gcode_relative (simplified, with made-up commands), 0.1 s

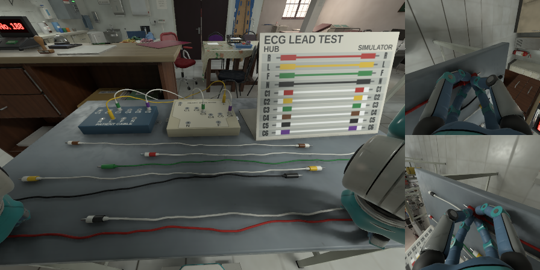R 233 -327 867, 7 -61 -79, 62 65 -44, 7, tips 0 -9 123, 16 0 122, 0 11 124, -5 0 122. L 237 365 867, 7 62 -78, -63 64 45, 2, tips 0 4 120, 13 0 121, 0 -11 121, -5 0 122. Base. Head -2 41. Camera 159 -4 1149, 75 -3 -66, -4 -100 0

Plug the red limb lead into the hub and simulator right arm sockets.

T1 G91 G1 X0.2 Y-0.2 Z2.1 A0.0 B0.0 C0.0 S23.8
T1 M100 (thumb) 0.0 -3.1 0.7
T1 M100 (index) 2.2 0.0 1.0
T1 M100 (middle) 0.0 3.5 0.9
T1 M100 (ring) -2.9 0.0 1.0
T2 G91 G1 X0.0 Y0.0 Z0.0 A0.0 B0.0 C0.0 S0.0
